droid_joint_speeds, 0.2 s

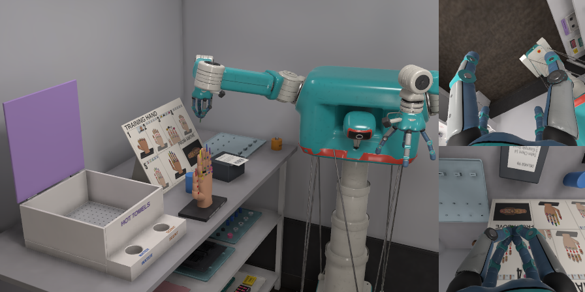R joints 93 62 100 121 82 83 70, -21 -630 231, 0 -7 -100, 59 -81 6, 1, tips 0 -7 123, 7 0 123, 0 7 123, -8 0 122. L joints 102 46 -71 83 -73 101 -30, 488 148 348, 0 0 -100, 0 -100 0, 126, tips 0 73 123, 73 0 123, 0 -73 123, -73 0 123. Torso joints 458. Base. Camera 2011 64 921, -89 -27 -36, -29 96 0

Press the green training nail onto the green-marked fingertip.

[0.11, -0.76, -0.28, 0.31, -0.06, 0.24, 0.38, 1.00, 0.000, 0.000, 0.000, 0.000, 0.000, 0.000, 0.000, 0.000, 0.000, 0.000, 0.000, 0.000, 0.00, 0.00, 0.00, 0.01, 0.00, 0.00, 0.01, 0.00, 0.000, 0.000, 0.000, 0.000, 0.000, 0.000, 0.000, 0.000, 0.000, 0.000, 0.000, 0.000, 0.001, 0.000, 0.000, 0.00]
